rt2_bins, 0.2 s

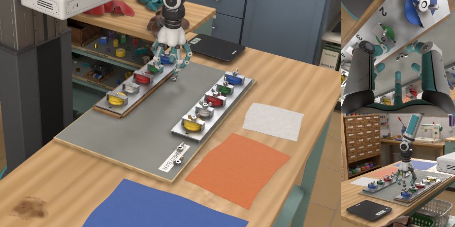R 449 129 75, 0 1 -100, 99 12 0, 72, tips 0 -43 146, 42 -14 147, 26 36 146, -26 35 147, -42 -13 146. Camera 1428 -1388 997, -45 72 -53, 82 57 7

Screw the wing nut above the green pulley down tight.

0 116 122 128 128 128 128 141 128 129 128 128 128 128 128 128 128 128 128 128 128 128 128
